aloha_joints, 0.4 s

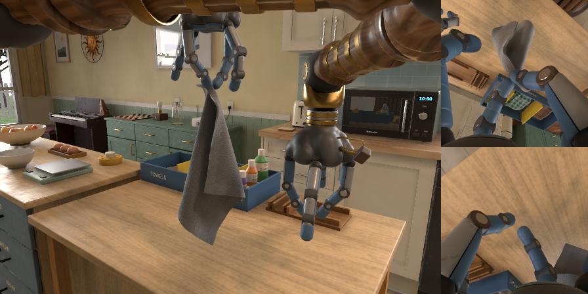R joints 80 90 -102 119 84 -80 -66, 541 -452 158, 0 0 -100, -27 96 0, 12, tips 0 -12 179, 138 0 162, 0 20 179, -139 0 161. L joints -2 100 -78 98 102 -100 91, 478 -222 419, -1 0 -100, -98 20 1, 1, tips 0 5 176, 75 0 179, -1 -15 178, -139 0 161. Torso joints 413. Base. Camera -70 -678 437, 77 60 -23, 61 -79 0
[-0.032, 1.748, -1.353, 1.709, 1.780, -1.752, 1.583, 0.00, 0.000, 0.005, 0.176, 0.075, 0.000, 0.179, -0.001, -0.015, 0.178, -0.139, 0.000, 0.161, 1.395, 1.571, -1.776, 2.075, 1.470, -1.393, -1.159, 0.06, 0.000, -0.012, 0.179, 0.138, 0.000, 0.162, 0.000, 0.020, 0.179, -0.139, 0.000, 0.161, 0.413, 0.000, 0.000, 0.000]

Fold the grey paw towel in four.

[-0.032, 1.748, -1.353, 1.709, 1.780, -1.752, 1.583, 0.00, 0.000, -0.005, 0.169, 0.074, 0.000, 0.179, 0.000, -0.002, 0.170, -0.139, 0.000, 0.161, 1.395, 1.571, -1.776, 2.075, 1.470, -1.393, -1.159, 0.06, 0.000, -0.012, 0.179, 0.138, 0.000, 0.162, 0.000, 0.020, 0.178, -0.139, 0.000, 0.162, 0.413, 0.000, 0.000, 0.000]
